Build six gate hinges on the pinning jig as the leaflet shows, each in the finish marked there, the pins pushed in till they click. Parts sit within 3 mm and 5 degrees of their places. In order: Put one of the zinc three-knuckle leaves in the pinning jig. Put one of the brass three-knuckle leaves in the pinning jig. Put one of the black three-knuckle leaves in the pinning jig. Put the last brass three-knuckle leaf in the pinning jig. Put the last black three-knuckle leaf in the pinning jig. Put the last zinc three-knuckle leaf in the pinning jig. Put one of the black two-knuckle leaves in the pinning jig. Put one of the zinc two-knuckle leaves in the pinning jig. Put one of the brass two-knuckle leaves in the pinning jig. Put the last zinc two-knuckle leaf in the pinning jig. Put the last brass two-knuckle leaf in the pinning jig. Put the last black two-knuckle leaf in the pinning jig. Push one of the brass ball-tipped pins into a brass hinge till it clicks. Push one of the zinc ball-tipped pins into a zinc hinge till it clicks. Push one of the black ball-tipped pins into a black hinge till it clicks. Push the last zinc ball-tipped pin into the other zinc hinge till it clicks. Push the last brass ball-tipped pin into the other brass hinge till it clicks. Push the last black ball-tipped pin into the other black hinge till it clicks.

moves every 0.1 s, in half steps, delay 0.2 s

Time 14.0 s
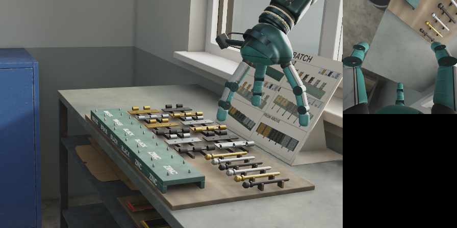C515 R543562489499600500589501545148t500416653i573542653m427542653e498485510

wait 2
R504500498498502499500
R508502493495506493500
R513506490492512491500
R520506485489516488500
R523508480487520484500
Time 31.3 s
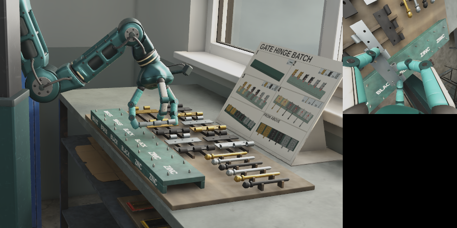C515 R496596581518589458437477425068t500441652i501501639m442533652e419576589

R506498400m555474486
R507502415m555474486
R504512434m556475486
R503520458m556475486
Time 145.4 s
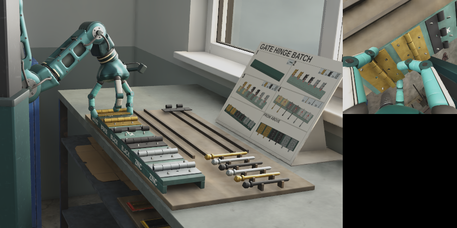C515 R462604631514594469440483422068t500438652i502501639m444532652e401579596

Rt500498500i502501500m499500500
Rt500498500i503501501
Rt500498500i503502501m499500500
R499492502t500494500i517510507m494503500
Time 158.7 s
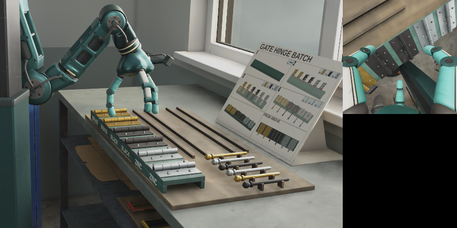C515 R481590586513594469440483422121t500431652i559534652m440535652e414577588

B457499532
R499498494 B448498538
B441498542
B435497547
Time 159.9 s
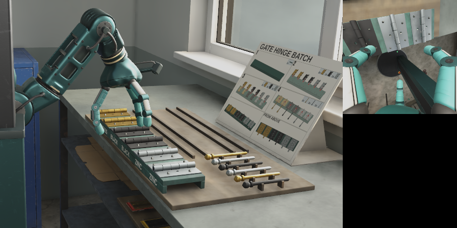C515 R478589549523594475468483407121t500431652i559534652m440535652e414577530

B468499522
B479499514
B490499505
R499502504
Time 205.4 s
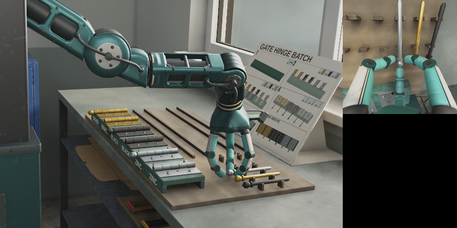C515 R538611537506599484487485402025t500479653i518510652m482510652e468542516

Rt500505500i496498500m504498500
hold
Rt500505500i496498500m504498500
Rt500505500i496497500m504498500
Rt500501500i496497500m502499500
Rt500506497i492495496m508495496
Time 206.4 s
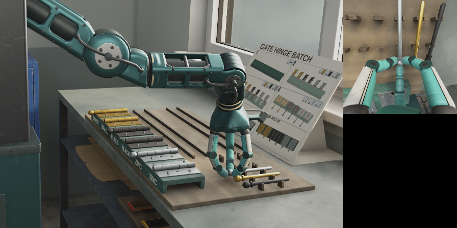C515 R538611537506599484487485402010t500487651i512507651m489507651e468542516

Rt500520488i475486482m524486483
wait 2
R500486500
R498470499
R496454499498498499500
R491446498
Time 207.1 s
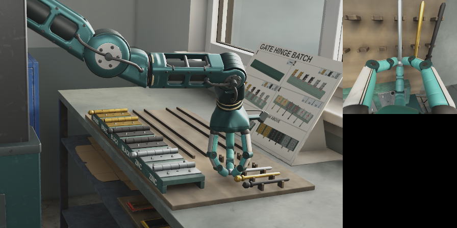C515 R538610537506599484487485402009t500487651i511507651m489507651e468542516

R477452494497500497500
R456468485494502498500t500523485i472483477m527484479
R431486478491500495500t500526483i469482473m530482475
R412496473488500493500t500529480i466480469m533481471
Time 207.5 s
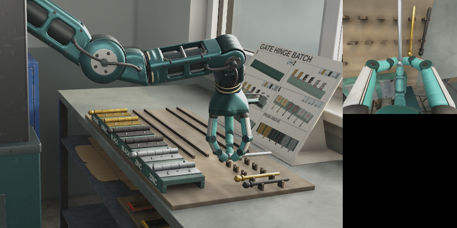C515 R536600536508598483488484402009t500487651i511507651m489507651e465546515

R395502467485500493500
R387502465485502493500t500528481
R385502464485502493500
R385504464482500493500
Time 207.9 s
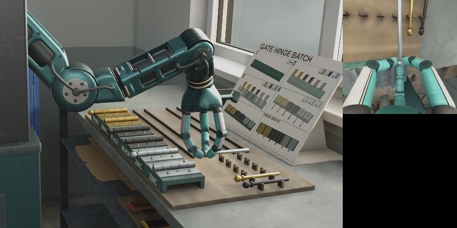C515 R516599530513596475486477404009t500487651i511506651m489506651e444566513

R386502462482500493500
R385502464482500493500
R384502463485502493500
R388504464485502493500
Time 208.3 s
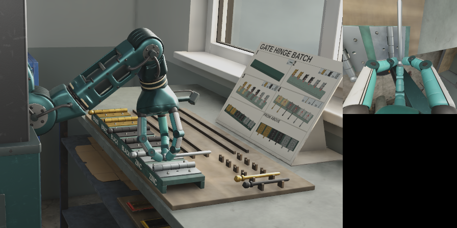C515 R496599523518592466485468406009t500487651i511506651m489506651e429574511

R400504468487502494500
R419506473488500496500
R441516481490500497500
R462528487
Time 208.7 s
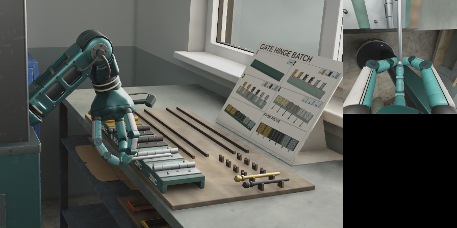C515 R474599516523587457482460410009t500487651i511506651m489506651e407580505

R479534494496500499500
R491534498
R499522502
Rt500526483i469481472m530482475
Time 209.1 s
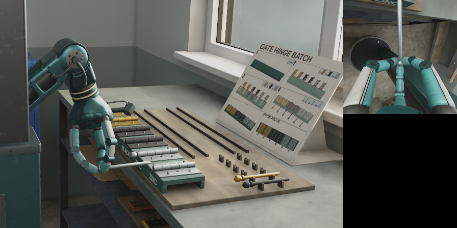C515 R465604512524584452481456412009t500487651i511506651m489506651e395580500

Rt500521488i475484480m524485483
Rt500520488i476484481m523486483
Ri476484481m523486483
Ri476484481m523486483
Ri476484481m523485483
Ri476484481m523485483
Ri476484481m523485484
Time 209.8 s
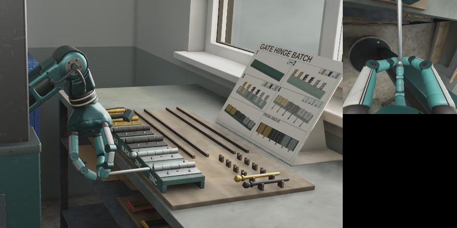C515 R465606512524584452481456412009t500487651i511507651m489506651e394580500

R504500501i476484481m523485484
R507500503i476484481m523485483
R511500506i476484481m523485483
R513500506i476484481m523485483
R515500507i476484481m523485483
R513500506i476484481m523485483
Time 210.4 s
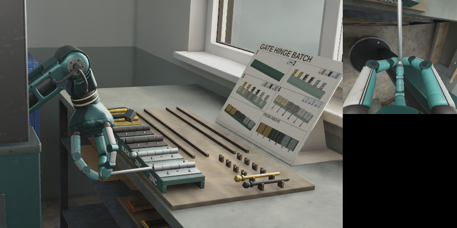C515 R466606513524584452481456412009t500487651i511507651m489507651e395580501

R509498505i476484481m523485483
Ri476484481m523485483
Ri476484481m523485483
Ri476483480m523485483
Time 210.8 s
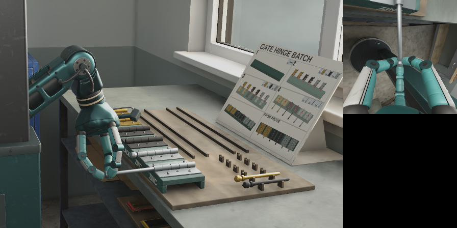C515 R469606514524584452481456412009t500487651i511507651m489507651e398580502

R500500500i476483480m523485483
R510500503i476483480m523485483
R518500507502500501500i476483480m523485483
R522500508507500503500i476483480m523485483
R522498508512500504500i476483480m523485483
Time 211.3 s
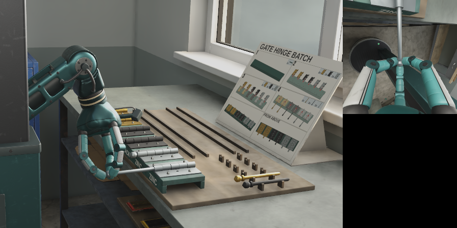C515 R471606515524585452482456412009t500487651i511507651m489507651e400580503

R521498506518500507500i476483480m523485483
R523496506521500509500t500523486i473481477m526483480
R523498506522500510500t500526483i470480473m529481476
R525498507522500508500t500529481i467478469m532480472
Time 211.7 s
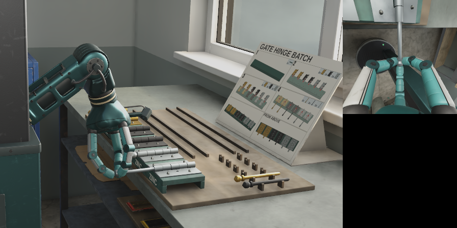C515 R474606516521590461483464408009t500487651i511507651m489507651e404580504

R525498507522500508500i467478469m532480472
R525498507524500509500i467478469m532480472
R528496507524500509500i467478469m532480472
R531496509524500509500t500528481i467478469m532480472
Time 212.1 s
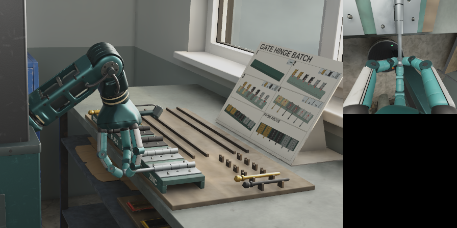C515 R479606518513596477486479403009t500488651i511506651m489507651e412579504

R537498512523500506500i467478469m532480472
R535500510523500506500i467478469m532480472
R534498509521500506500i467478469m532480472
R532498511516500505500i467478469m532480472
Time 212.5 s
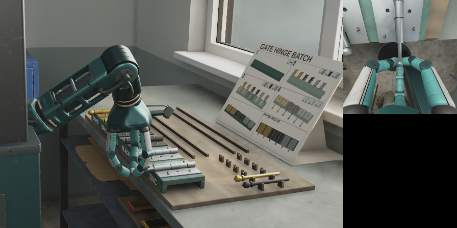C515 R483606520506600493486494401009t500488651i511506651m489507651e419578503

R536498513512500502500i467478469m532480472
R539498516i467478469m532479472
R539498516i467478469m532479472
R534498515i467478469m532479472
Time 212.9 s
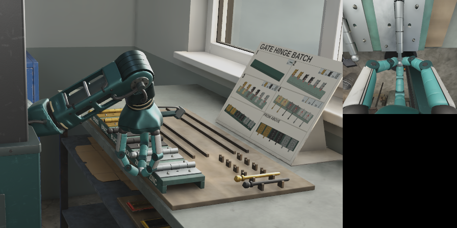C515 R488606522502600501487502401009t500488651i511506651m489507651e424576502

R525498510i467478469m532479472
R518498507i467478469m532479472
R510498503i466481470m534480470
R504498501
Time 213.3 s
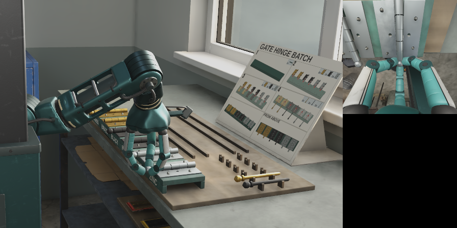C515 R490606523502600501487502401009t500488651i511506651m488507651e427575503

R498500499
R496500499
R494498498
hold
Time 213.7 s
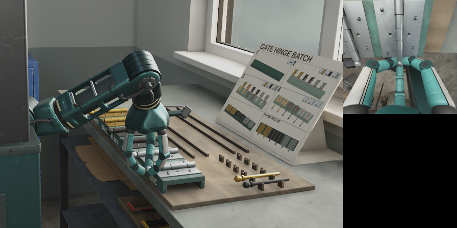C515 R490606523504600502487502401009t500487651i511507651m489506651e425576502

R498500499
hold
R498500499
hold
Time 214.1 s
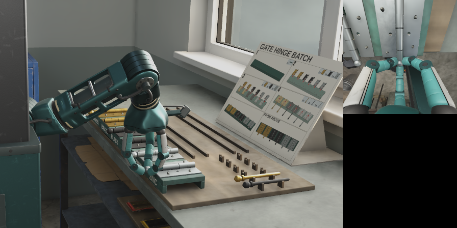C515 R490606523504600501487502401009t500487651i511507651m489506651e425576502

hold
R502500501t500515492i481489487m519489488
R504500501t500499500i499500500m501500500
Ri501500500m499500500
Rt500499500i501501500m499500500
Rt500499499i501501499m499501499
R502498501t500498499i501501499m498501499
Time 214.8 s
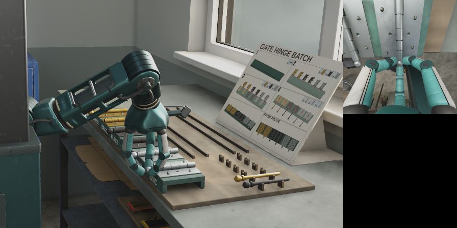C515 R490606523504600501487502401013t500485652i513508652m487507651e425576502

R498488499t500496500i503501500m497502500
R494474498m498501500
R494462498i502501500
R501458498499500502500t500498501i502501501m498501501
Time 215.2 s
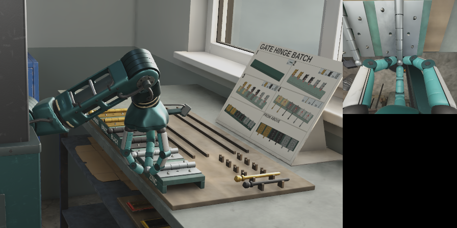C515 R490604522504600501487502401019t500482651i516509651m485509651e426576502

R519470502497500500500i502501501
R539488506496500499500t500498501m498501501
R566500507493500499500
R589504510493500499500
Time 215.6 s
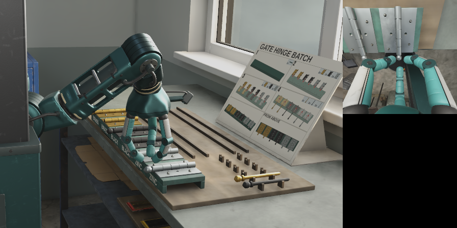C515 R492598522504600500486501401023t500480652i517510652m483510652e429574503

R605506513491500498500m499501501
R612508513490498497500
R615506513488498496500
R615506513488500496500
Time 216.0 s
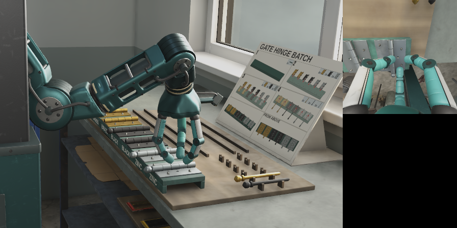C515 R513599525504600493487494401025t500479652i518510652m482510653e447565506

R608506513490500497500
R596506511493500497500
R572504506494500495500
R545502505
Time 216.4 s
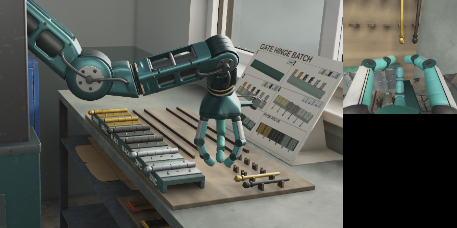C515 R533600527505599486487487402025t500479652i518510652m482511653e461552509

R520500504
R507500501
hold
hold
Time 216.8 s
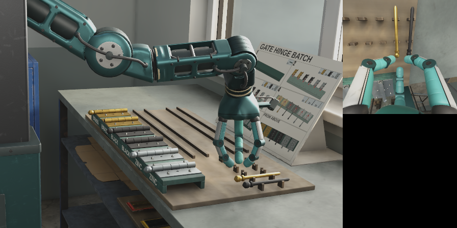C515 R541601528506599484487485402025t500479652i518510652m482511653e469541511

hold
hold
hold
R499508502
R500520503
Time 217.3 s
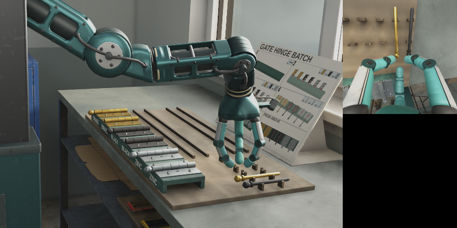C515 R541601528507599485487486402025t500479652i518510652m482511653e469541511

R500534503499498502500
R503542503
R502538501
R500528500
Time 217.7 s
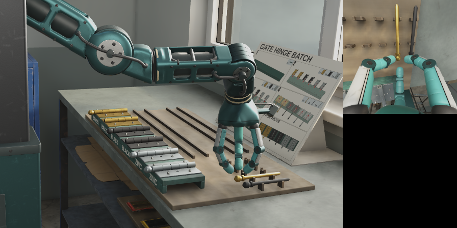C515 R541607528506599484488485402025t500479652i518510652m482511653e471538511

hold
hold
R500500500
hold
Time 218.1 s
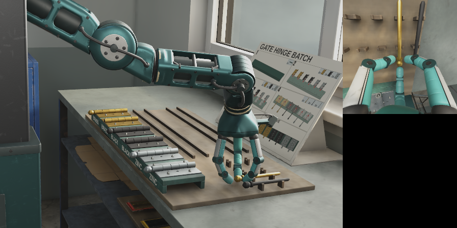C515 R541611528506599484488485402025t500479652i518510652m482511653e471537511

hold
R500498500498500499500
hold
hold
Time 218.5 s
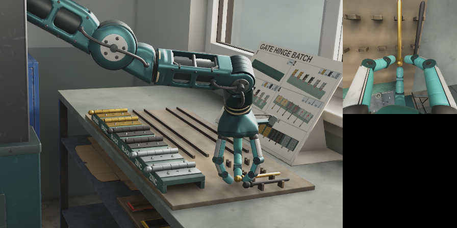C515 R541611528506599484488485402025t500479652i518510652m482511653e471537511

R500500500t500503500i498499500m503498500
Rt500505500i496498500m505497500
Rt500505500m505497500
Rt500505500i496498500m505497500
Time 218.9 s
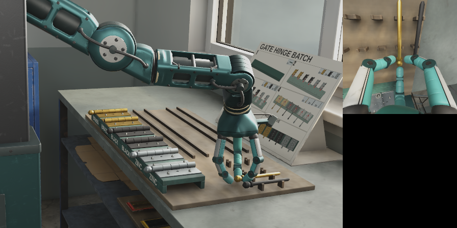C515 R541611528507598483488484402022t500481653i517510652m483510653e471538512

Rt500505500i496498500m501499499
Rt500500499i498499500
Rt500509495i488493493m513492492
Rt500518490i478487485m524486485
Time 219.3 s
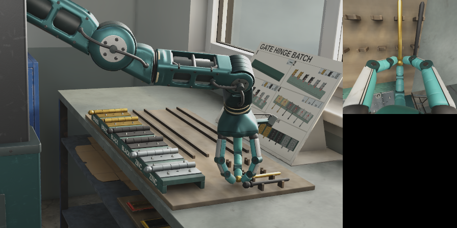C515 R541611528507598483488484402015t500485653i514508653m486508653e471538512

Rt500523487i473484479m528484480
hold
Rm526485481
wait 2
R500486500
R500472500
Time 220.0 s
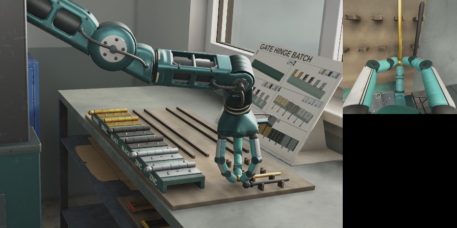C515 R541611528507598483488484402009t500487652i512507651m489506651e471538512

R499454502
R493444505502500501500
R479450514504500501500t500523486i473484479m527484480
R460468524506500502500t500525484i470482475m530482476
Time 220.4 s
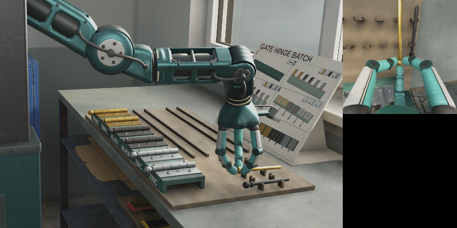C515 R541603529507598484488485402009t500487652i512507651m489506651e470540512

R440486536507500503500t500528481i467480471m533481472
R425496548509500505500t500529480i465480469m535480470
R411500557512500504500
R405500560512500504500i466480468
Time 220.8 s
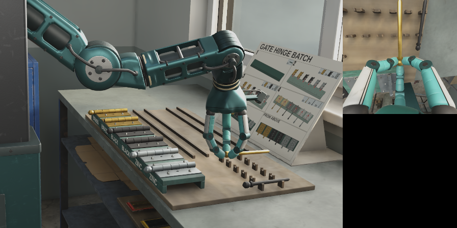C515 R530599536505599489488490401009t500487651i512507651m489506651e461551513

R401500562513500506500
R401500562513500506500
R401500562513500506500
R401500562513500506500
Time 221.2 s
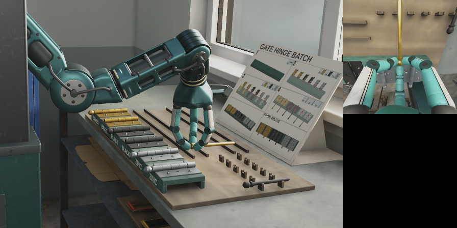C515 R510598548502600498488498401009t500487651i511507651m489506651e447563515

R400500563513500506500
R401500562513500506500
R403500563513500506500
R403502563513498506500
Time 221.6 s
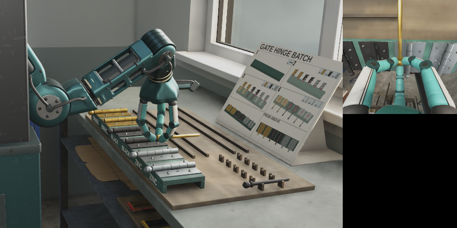C515 R490598561499600507488507401009t500487651i511507651m489506651e433571517

R401502562513498506500
R403500560513500506500
R401500562513500506500
R401500562513500506500
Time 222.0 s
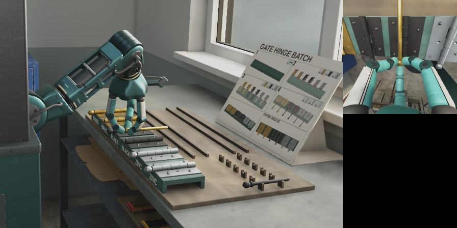C515 R470599574496599516488516402009t500487651i511507651m489506651e421576516

R401500562515500504500
R403500563515500504500
R401500562515500507500
R405500560515500507500i466479468m534480471
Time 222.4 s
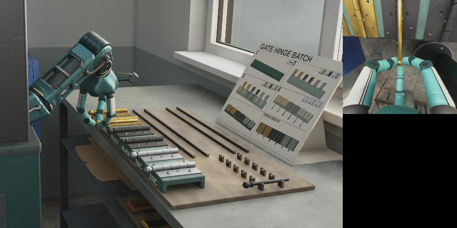C515 R449599587493597525488524404009t500487651i511507651m489506651e410578514

R416500553512500504500
R429502543510500503500
R449514531509500502500
R465528521506500502500
